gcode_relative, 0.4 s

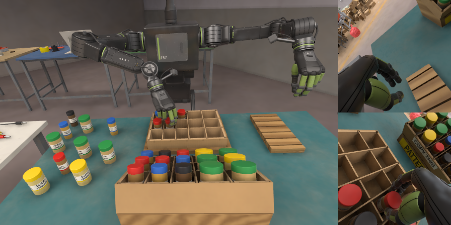R 454 -11 878, -1 3 -100, 86 50 0, 29, tips 14 24 124, 24 68 126, 6 68 125, -10 43 56, -22 42 51. L 481 458 1004, 0 -1 -100, -100 0 0, 15, tips 15 -32 124, 24 -62 126, 7 -62 125, -10 -41 66, -21 -39 59. Base. Camera 1116 47 1317, -85 -7 -51, -4 100 -7

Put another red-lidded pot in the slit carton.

T1 G91 G1 X0.2 Y0.5 Z-0.2 A0.0 B0.0 C0.0 S34.0
T1 M100 (thumb) -1.4 -16.5 3.0
T1 M100 (index) 0.8 10.3 1.8
T1 M100 (middle) -0.6 7.2 1.3
T2 G91 G1 X0.0 Y0.0 Z0.0 A0.0 B0.0 C0.0 S14.8
